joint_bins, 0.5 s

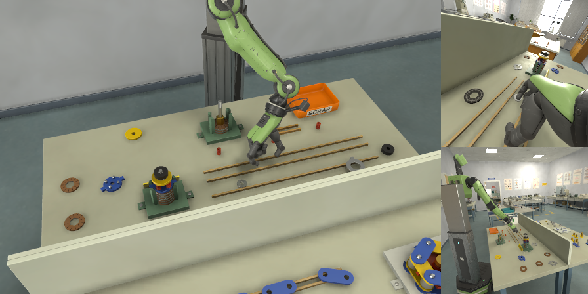R joints -24 39 72 -67 151, 177 -584 861, 24 -23 -94, -69 -72 0, 36, tips 15 12 113, 15 82 114, 7 43 74, -10 40 66. Torso joints 939. Base. Camera 278 -1384 1749, -20 66 -72, 96 28 -1

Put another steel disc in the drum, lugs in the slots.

127 128 128 129 129 97 128 128 128 128 128 128 128 128 128 128 128 128 128 169 133 181
